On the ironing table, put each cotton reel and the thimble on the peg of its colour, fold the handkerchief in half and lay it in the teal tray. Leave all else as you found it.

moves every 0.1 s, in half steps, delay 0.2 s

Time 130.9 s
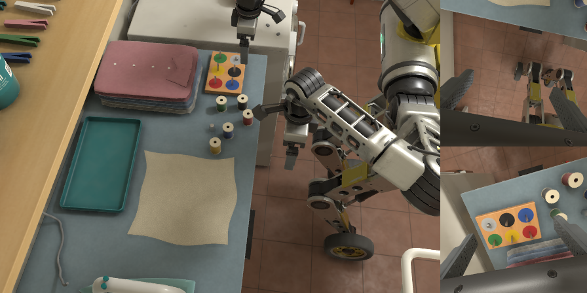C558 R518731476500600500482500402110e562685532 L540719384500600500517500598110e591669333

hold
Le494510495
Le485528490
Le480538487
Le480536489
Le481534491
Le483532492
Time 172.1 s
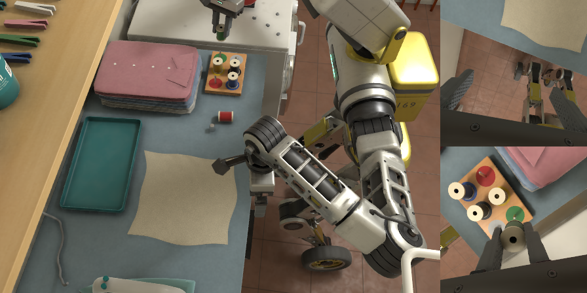C558 R498742502489598481416501554029e559694559 L519719356500600500500500600110e573680310

R495548491
R498544494e493500496
R499538498e495502497
R500534500
R500538500
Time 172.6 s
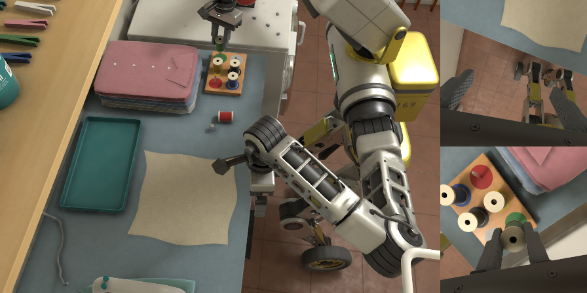C558 R497753499489598481416501553029e556695558 L519720356500600500500500600110e573680310

R500534500
R500528500
R501516502
hold
R500502500
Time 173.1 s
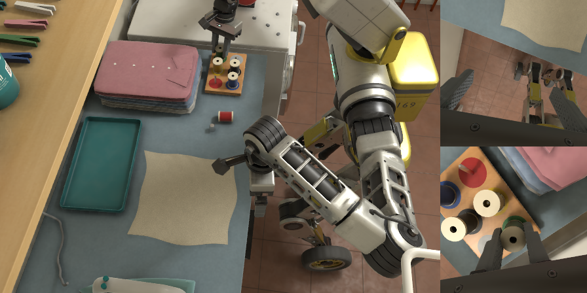C558 R497762499489598481415501553029e555698558 L519719356500600500500500600110e573680310

hold
R500502500502500499512
hold
hold
hold
R500496500
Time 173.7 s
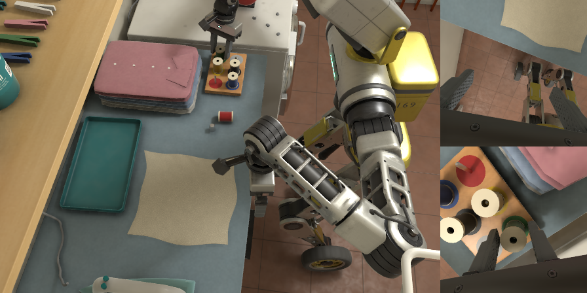C558 R497762499489598482416501554041e555698558 L519720356500600500500500600110e573680310

R500480500
R500460500
R499440496500502500500
R497430490
R494440473500502500500
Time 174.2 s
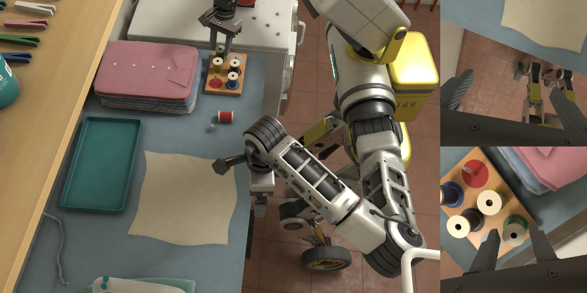C558 R497757499489598482416501554041e556697558 L519719356500600500500500600110e572680310

R492460452e467468478
R489482428500504500500
R488498408500506500500
R488510395500506500500
R490512393500506500500
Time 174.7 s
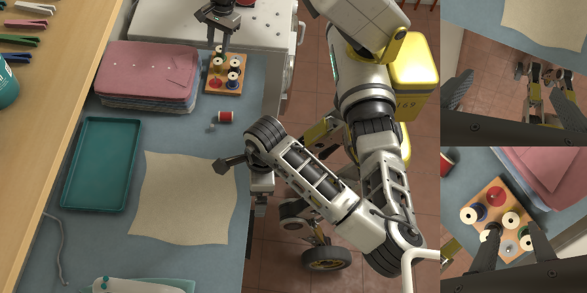C558 R495745487488598482417500556041e549690554 L519719356500600500500500600110e573680310

R493510392498506501500e428480425
R495508389498508501500e435476421
R497508390
R498506392500506500500
R497504403498506501500
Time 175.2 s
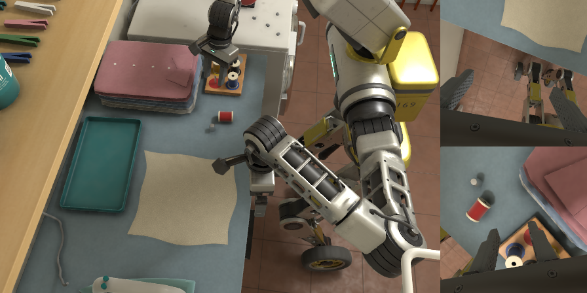C558 R493748457487598483421500561041e529684535 L519719356500600500500500600110e573680310

R497504418498504501500
R499504440
R501502460
R498500480
hold
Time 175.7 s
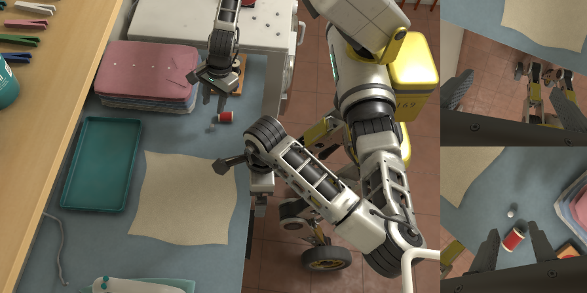C558 R493749435487598483423501564041e518683514 L519719356500600500500500600110e573680310

hold
hold
hold
R500516500500502500497
R499532498
R496550495e492514488
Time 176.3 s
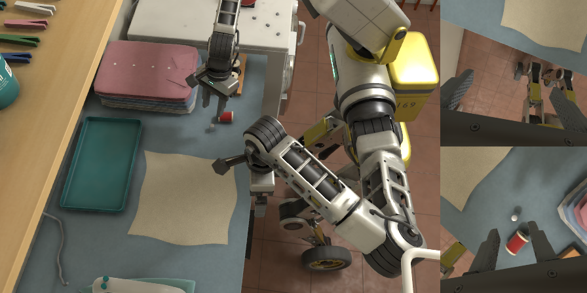C558 R492749433487598483423501564041e517683512 L519719356500600500500500600110e573680310

R494560493e489522484
R496564493
R496560495
R497544497
R499530498
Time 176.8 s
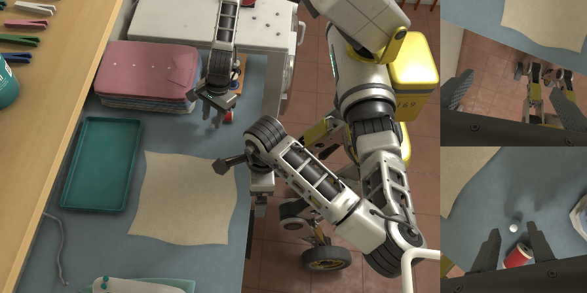C558 R491764432487598483424501565038e514688509 L519719356500600500500500600110e573680310

R499514498
hold
R500500500
hold
R500500500500500500472
hold
